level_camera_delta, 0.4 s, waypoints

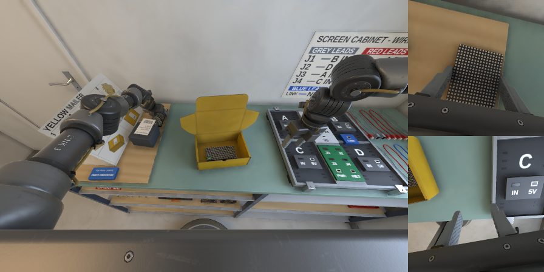R 356 455 314, 0 100 0, 99 0 12, 50. L -296 618 675, 4 87 50, 100 0 -8, 80. Base. Head 0 52. Camera 646, 0 79 62, 100 0 0

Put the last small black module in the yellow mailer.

R500500500 L504460501500505500489 B500500500
